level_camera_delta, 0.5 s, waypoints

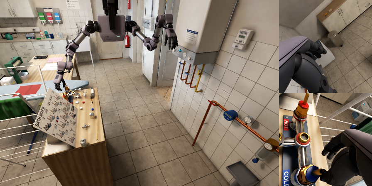R -753 724 1122, 4 99 12, -32 13 -94, 32, tips 10 30 122, 23 77 126, 5 77 125, -11 40 66, -27 38 59. L 253 301 1162, 0 100 0, -25 0 97, 96, tips 15 12 123, 26 -105 124, 5 -106 125, -16 -106 122, -40 -102 103. Base. Camera 831, 1 57 82, 100 -3 0

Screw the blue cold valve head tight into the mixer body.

R519501521490419497515t504486503i500501500m500500500r500500500l500500500 L501500501500500500500t500500500 B500500500
